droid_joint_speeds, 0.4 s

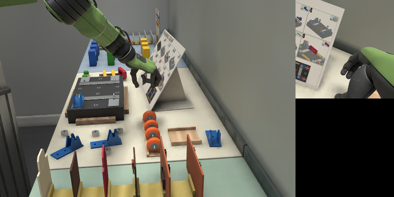R joints -46 66 122 -46 107, 327 -382 147, 18 21 -96, 75 -66 0, 42, tips 15 18 124, 24 75 125, 7 75 125, -10 40 66. Torso joints 836. Base. Camera -442 -1184 566, 64 66 -39, 71 -71 -3

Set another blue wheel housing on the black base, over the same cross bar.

[0.00, 0.00, 0.00, 0.00, 0.00, 0.56, 0.000, 0.000, 0.000, 0.000, 0.000, 0.000, 0.000, 0.000, 0.000, 0.000, 0.000, 0.000, 0.000, 0.184, -0.010, -0.291]
